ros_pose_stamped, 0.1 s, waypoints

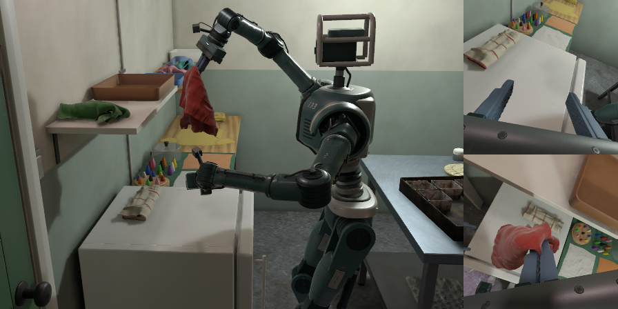R 519 23 542, 54 -2 -84, 53 -77 35, 2. L 481 224 215, 21 -85 -48, -97 -25 2, 78. Base. Camera 291 1581 773, 6 -95 -32, -100 -7 0
right_pose: {position: {x: 0.5185, y: 0.0234, z: 0.5424}, orientation: {x: 0.903, y: 0.325, z: 0.260, w: 0.102}}
right_gripper: {position: 0.0021}
left_pose: {position: {x: 0.4806, y: 0.2244, z: 0.2146}, orientation: {x: 0.684, y: -0.521, z: 0.398, w: 0.320}}
left_gripper: {position: 0.0777}
base: {forward: 0.0000, left: 0.0000, turn_left: 0.000}

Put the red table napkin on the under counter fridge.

right_pose: {position: {x: 0.5186, y: 0.0234, z: 0.5424}, orientation: {x: 0.904, y: 0.323, z: 0.260, w: 0.103}}
right_gripper: {position: 0.0000}
left_pose: {position: {x: 0.4761, y: 0.2310, z: 0.2323}, orientation: {x: 0.648, y: -0.506, z: 0.439, w: 0.363}}
